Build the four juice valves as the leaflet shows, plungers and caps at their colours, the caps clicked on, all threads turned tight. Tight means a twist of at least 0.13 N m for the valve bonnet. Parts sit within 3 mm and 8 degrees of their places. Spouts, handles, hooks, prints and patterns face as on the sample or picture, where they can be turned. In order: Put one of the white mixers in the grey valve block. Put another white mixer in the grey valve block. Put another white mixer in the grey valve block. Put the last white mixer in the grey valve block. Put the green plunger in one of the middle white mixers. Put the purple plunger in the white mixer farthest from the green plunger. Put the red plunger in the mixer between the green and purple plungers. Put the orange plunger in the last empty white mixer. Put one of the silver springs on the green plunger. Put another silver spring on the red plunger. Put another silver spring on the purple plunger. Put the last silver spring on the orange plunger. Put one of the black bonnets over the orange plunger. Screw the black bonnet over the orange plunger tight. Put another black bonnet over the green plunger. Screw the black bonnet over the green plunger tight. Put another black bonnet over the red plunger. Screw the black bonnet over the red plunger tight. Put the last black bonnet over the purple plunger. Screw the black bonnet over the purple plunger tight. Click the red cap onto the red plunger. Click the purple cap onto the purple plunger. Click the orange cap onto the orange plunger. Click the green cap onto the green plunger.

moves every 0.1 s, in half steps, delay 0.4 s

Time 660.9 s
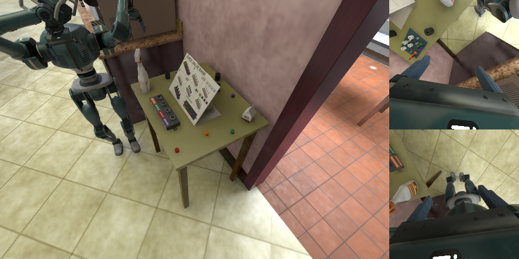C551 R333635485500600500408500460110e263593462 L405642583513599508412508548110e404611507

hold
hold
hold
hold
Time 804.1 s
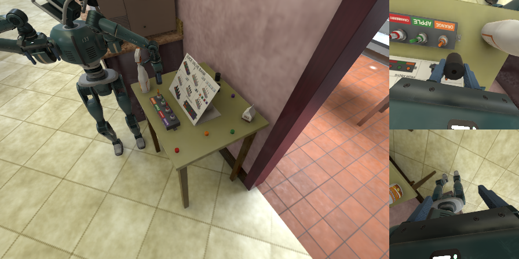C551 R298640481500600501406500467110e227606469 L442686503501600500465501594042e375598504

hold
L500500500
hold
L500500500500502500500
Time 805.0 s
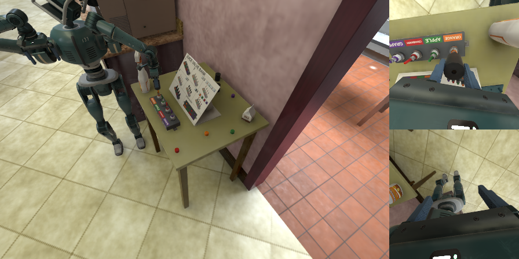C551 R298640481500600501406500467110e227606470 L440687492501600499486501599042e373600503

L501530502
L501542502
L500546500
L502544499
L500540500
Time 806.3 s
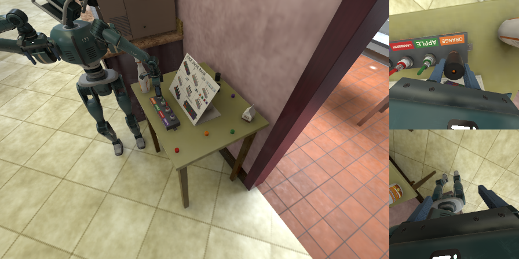C551 R298640481500600501406500467110e227606470 L440703492500600499486501599042e378606499

L499516498500502500500
L498508501500520500500e510494506
L501502502500542500500e514486513
L500502500500564500500
L500502500500578500500e505494505
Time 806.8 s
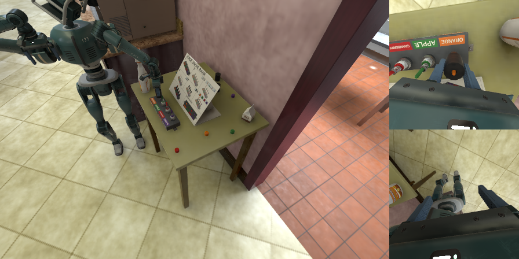C551 R298640481500600501406500467110e227606470 L440706492500600499486501599042e379608499

L500502500500582500500
L500502500500580500500e500500500
L501502502500568500500
L500502500500552500500e499500498
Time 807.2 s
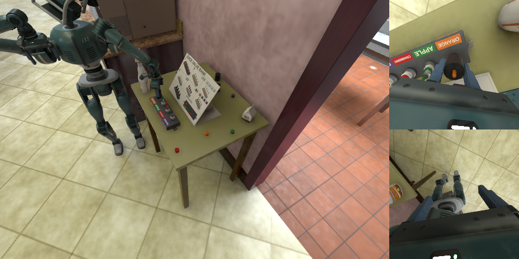C551 R298640481500600501406500467110e227606470 L440706492501600499515501599042e382606501

L500502500500530500500
hold
hold
hold
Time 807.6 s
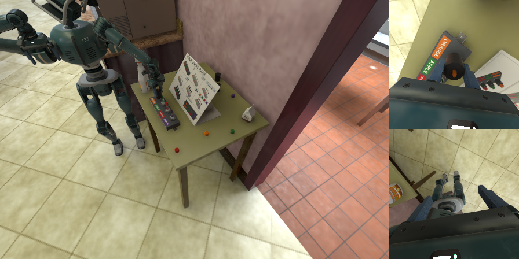C551 R298640481500600501406500467110e227606470 L440707492501600499567500574042e383605501

L501502502500472500510
L501502502500442500508
L500500500500418500500
L500500500500402500500
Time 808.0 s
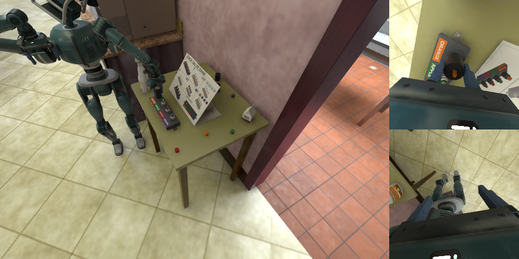C551 R298640481500600501406500467110e227606469 L440707492500600499576500565042e382605501

L500500500500396500500
L500500500500396500500
L502500499500396500500
L502500499500394500500
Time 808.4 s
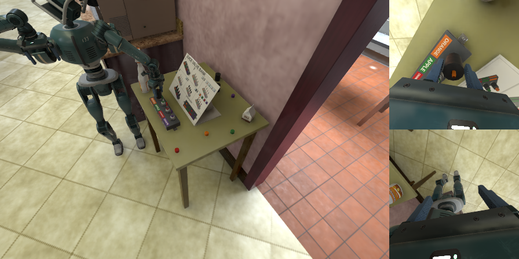C551 R298640481500600501406500467110e227606469 L440707492500600499538501593050e379610497

L500500500500394500500e487520491
L500500500500394500500
L500500500500394500500
L502500499500394500500
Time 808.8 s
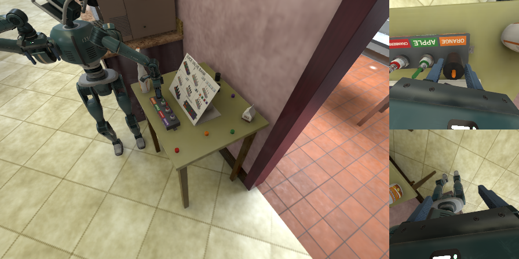C551 R298640481500600501406500467110e227606469 L440707492500600499460501592050e375616494

L500500500500396500500e492514494
L500500500500396500500
L501500502500394500500
L500500500500394500500
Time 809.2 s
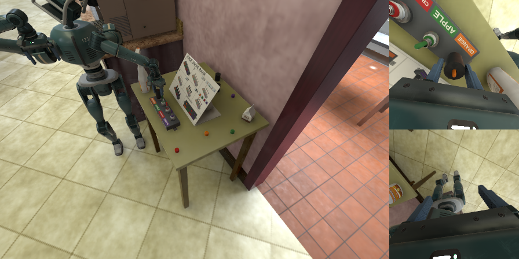C551 R298640481500600501406500467110e227606470 L440707492500600499410501544050e373619492

L500500500500394500500e495512495
L500500500500398500500
L502500499500412500500
L500500500500436500489
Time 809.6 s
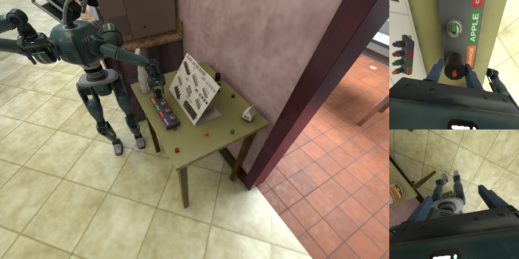C551 R298640481500600501406500467110e227606470 L440707492501600499410500457050e370625490

L500500500500490500500
L500500500500542500500
L501500504500578500500e505484505
L501500504500598500500
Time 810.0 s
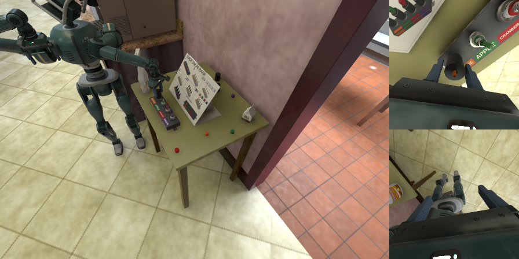C551 R298640481500600501406500467110e227606469 L440707492501600500454500411050e370627489

L501500504500606500495
L501500504500608500500e506480507
L501500504500608500500
L501500504500608500500
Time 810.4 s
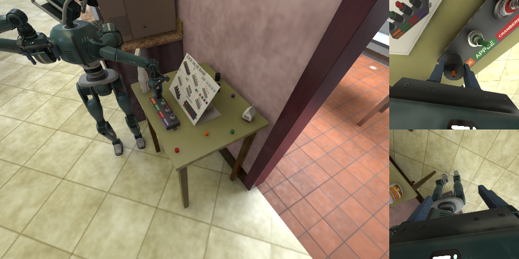C551 R298640480500600501406500467110e227606469 L440707491501600499437500422042e370626490

L501500504500608500500e513478509
L501500504500608500500
L503500505500608500500
L503500503502608499500e518476512
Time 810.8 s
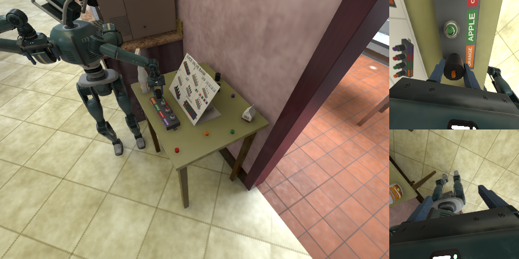C551 R298640480500600501406500467110e227606470 L440707491501600499400500491042e371622491

L503500503502608499500
L503500503500608500500
L503500503500608500500
L503500503500608500500
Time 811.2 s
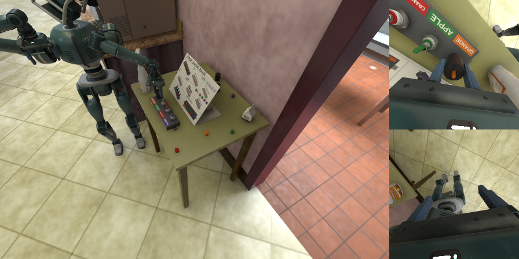C551 R298640480500600501406500467110e227606470 L440707491500600499432501574042e374616493

L502500501500608500500e519472518
L502500501500608500500
L502500501500608500500
L502500499500608500500e517480516
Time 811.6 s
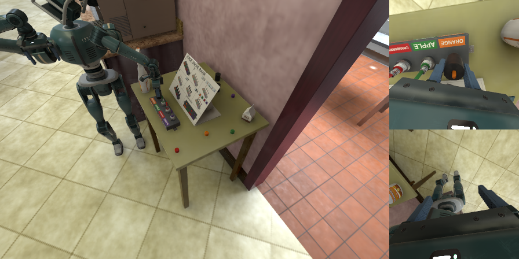C551 R298640480500600501406500467110e227606470 L440707492500600499507501600042e377611496

L502500499500606500500e511488511
L502500499500606500500e503496503
L502500499500608500500e498500499
L500500500500608500500e498500499
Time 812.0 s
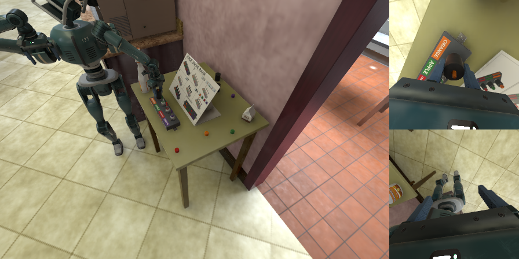C551 R298640481500600501406500467110e227606470 L440707492500600499577500563042e382606500

L499500498500606500500e500498500
L499500498500606500500e501498502
L499500498500606500500e503494505
L498500499500604500500
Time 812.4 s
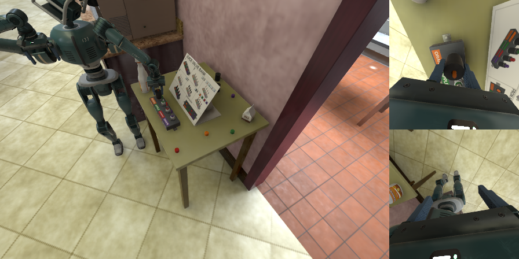C551 R298640481500600501406500467110e227606470 L440707492500600500600500497042e382606501

L498500499500590500500
L498500499500568500500
L498500499500538500500
hold
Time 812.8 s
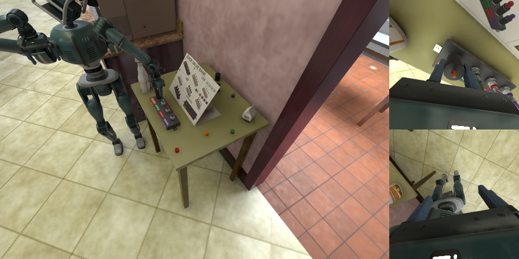C551 R299640481500600501406500467110e227606470 L441707492501600500567499426042e383605501

hold
L496500501500474500510
L498500501500444500508
L498500501500418500500
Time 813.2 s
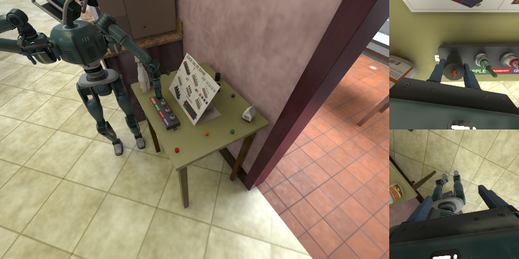C551 R299640481500600501406500467110e227606470 L441707492501600500522499402042e387602505

L500500500500402500500
L501500502500394500500
L500500500499394498500
L500500500499396498500
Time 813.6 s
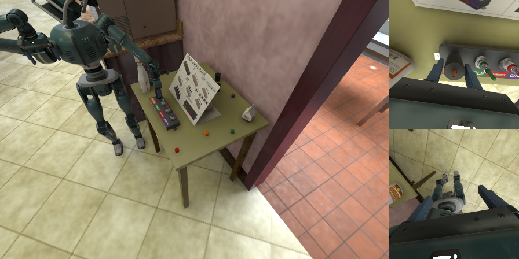C551 R298640481500600501406500467110e227606470 L440707492501600500540499408050e385603503

L500500500500396500500
L502500499500394500500
L502502499500394500500
L501500502500396500500
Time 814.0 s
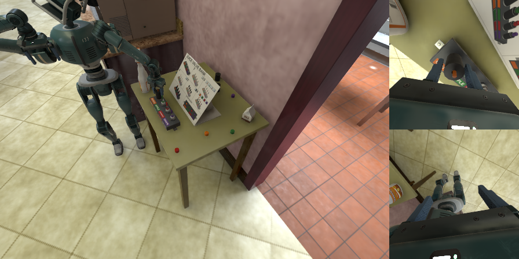C551 R298640481500600501406500467110e227606470 L440707492501600500596499472050e378610497

L501500502500396500500
L500500500499394498500
L500500500499394498500
L500500500498396501500
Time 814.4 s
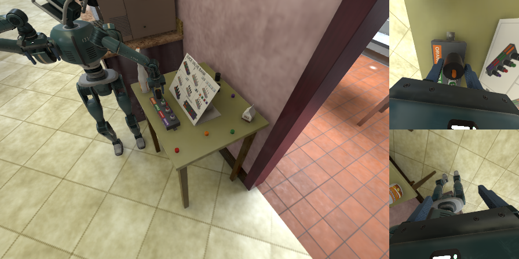C551 R298640481500600501406500467110e227606470 L440707492500600500591500541050e376615494

L500500500498396501500
L500500500500394500500e495514495
L500500500500394500500
L500500500500396500500
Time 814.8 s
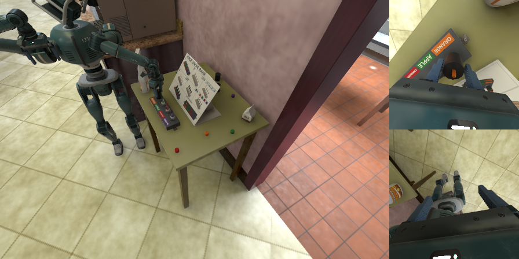C551 R298640481500600501406500467110e227606470 L440707492501600499534500594050e372620492

L500500500500396500500
L502500499500394500500
L502500499500394500500e497510497
L500500500498394501500
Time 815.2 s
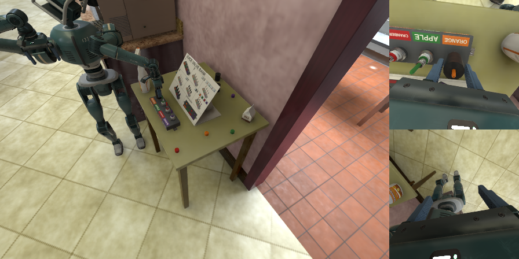C551 R298640481500600501406500467110e227606470 L440707492501600499448501585050e370624490

L500500500498396501500
L500500500500396500500
L500500500500394500500
L500500500498394501500e498508499
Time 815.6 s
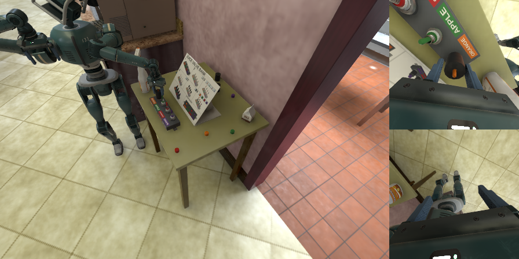C551 R298640481500600501406500467110e227606470 L440707492501600499402501522050e369627489

L501502502500398500500
L501500502500412500500
L500500500500438500489
L499500498500490500500
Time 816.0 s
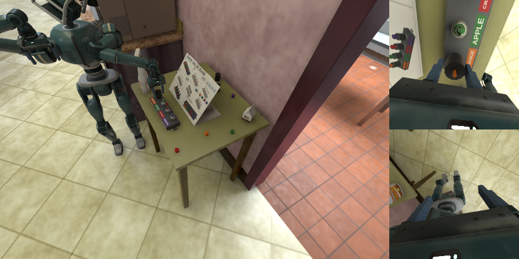C551 R298640481500600501406500467110e227606470 L440707492501600499416500445050e368631489

L502500501500540500500
L503500503500578500495e507486502
L503500503500598500500
L503500503500606500500
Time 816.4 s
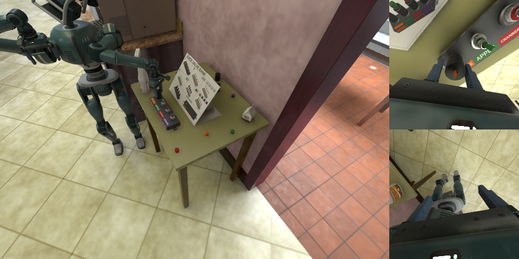C551 R298640481500600501406500467110e227606470 L440707492501600499457500410045e368632488

L503500503502608499500e507486504
L503500503502608499500
L503500503502608499500
L503500503501608498500
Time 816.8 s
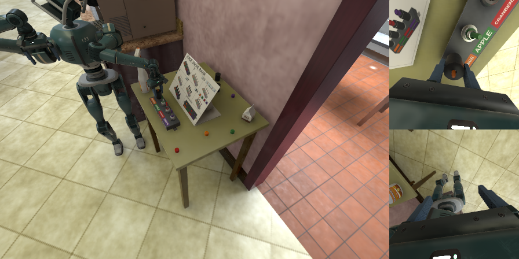C551 R298640480500600501406500467110e227606469 L440707491500600499414500449042e368630489

L503500503501608498500e510482506
L503500503502608499500
L503500503501608498500
L503500503499608498500
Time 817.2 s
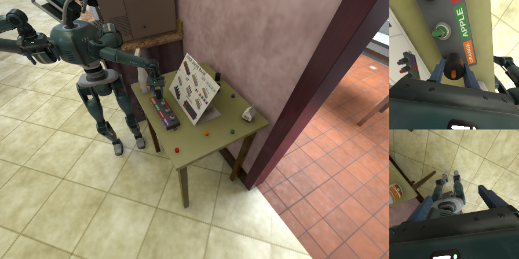C551 R298640481500600501406500467110e227606470 L440707491500600499402500518042e369628489

L503500503501608498500
L503500503501608498500e508480508
L503500503499608498500
L503500503499608498500
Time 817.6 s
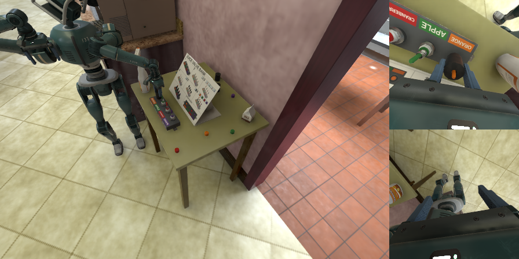C551 R298640481500600501406500467110e227606470 L440707492500600499445501583042e371624490

L502500501499608498500
L502500501499608498500
L502500501499608498500
L502500501499606498500e514472513
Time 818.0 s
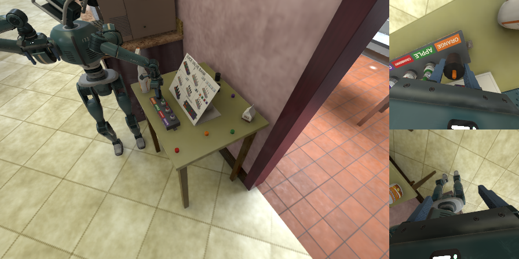C551 R298640481500600501406500467110e227606470 L440707492500600499522501598042e373620492

L502500501499606498500
L502500501500606500500
L501500502500606500500
L500500500500606500500
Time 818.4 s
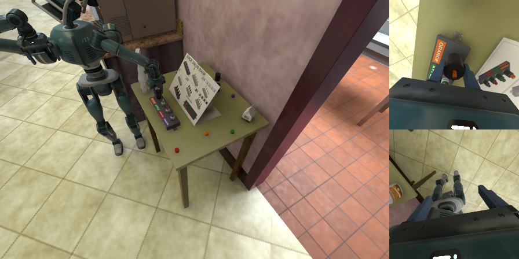C551 R298640481500600501406500467110e227606470 L440707492500600500586500551042e375617494

L500500500500606500500
L500500500500606500500
L500500500500604500500
L498500501500588500500
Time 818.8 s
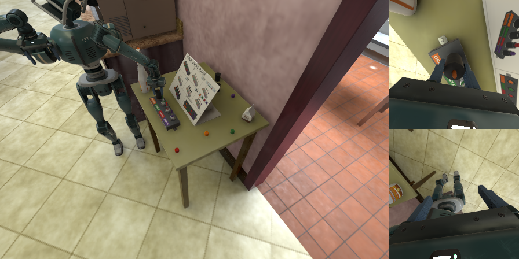C551 R298640481500600501406500467110e227606469 L440707492501600500593499464042e379610497

L498500501500568500500
L498500501500538500500
hold
hold
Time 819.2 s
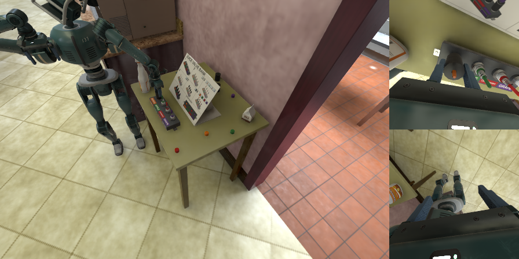C551 R298640481500600501406500467110e227606469 L440707492501600500541499409042e384604502

L498500501500472500510
L498500501500444500508
L500500500500420500500
L502500499500402500500
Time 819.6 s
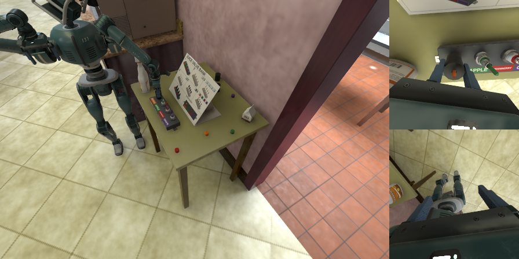C551 R299640481500600501406500467110e227606469 L440708492501600499518499402042e385603503

L502500499498396501500
L500500500498396501500
L501500502500396500500
L500500500500396500500
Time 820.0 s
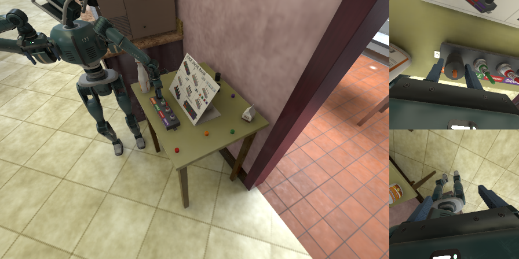C551 R298640481500600501406500467110e227606470 L440708492501600500552499415050e383606501

L500500500500396500500
L500500500500394500500
L500500500500394500500
L500500500500396500500
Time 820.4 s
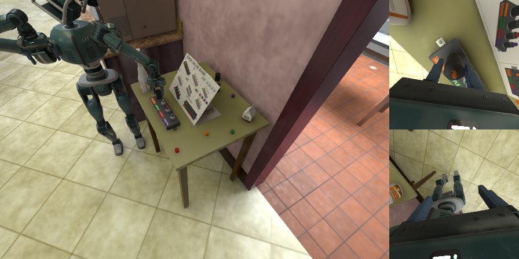C551 R298640481500600501406500467110e227606470 L440707492500600499597499477050e378611496

L502500499500396500500
L502500499500396500500e492516494
L500500500500396500500
L501500502500396500500
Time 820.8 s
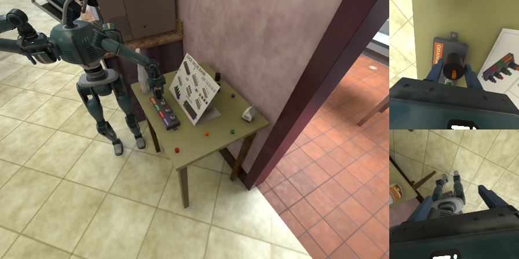C551 R298640481500600501406500467110e227606470 L440707492500600499584500554050e374617493

L500500500500396500500
L500500500500394500500
L500500500500394500500e495512495
L500500500500396500500
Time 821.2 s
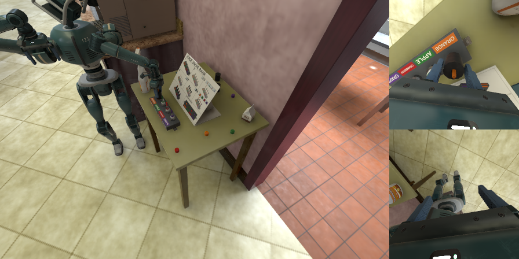C551 R298640481500600501406500467110e227606470 L440707492500600499520501598050e372621492

L502500499500396500500
L500500500500396500500
L500500500500396500500
L500500500500396500500e498508499
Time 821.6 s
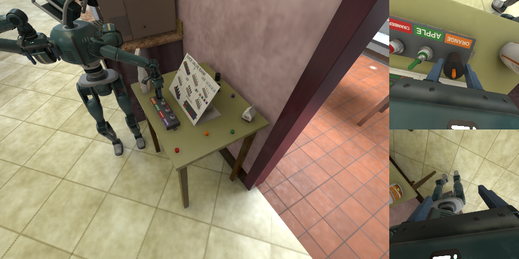C551 R298640481500600501406500467110e227606470 L440707492501600499436501577050e370625490

L500500500498394501500
L500500500498398501500
L501500502500414500500
L500500500500438500489
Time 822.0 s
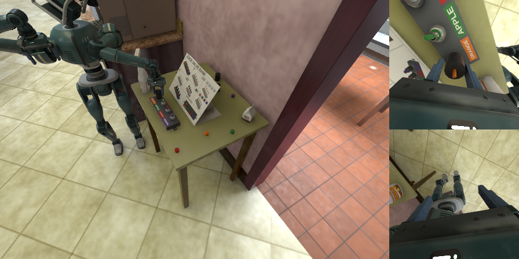C551 R298640481500600501406500467110e227606469 L440707492501600499402501518050e369629489

L500500500500490500500
L502500501500542500500
L504500501500580500500e507488502
L504500501501602498500
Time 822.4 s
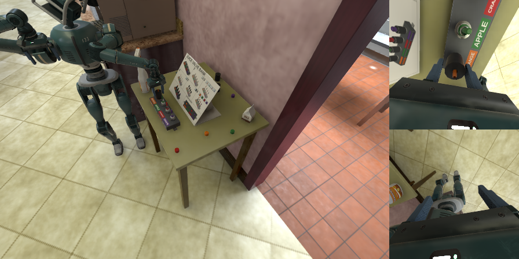C551 R298640481500600501406500467110e227606470 L440707492501600499418500442049e368631488

L502500501501610498496e507484504
L502500501500608500500
L502500501501592498500
L502500501501572498500
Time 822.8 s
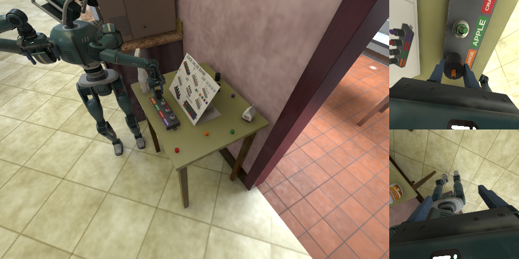C551 R298640481500600501406500467110e227606470 L440707492500600499403500475041e369629489

L502500501500540500500
L502500501499514498500
hold
hold
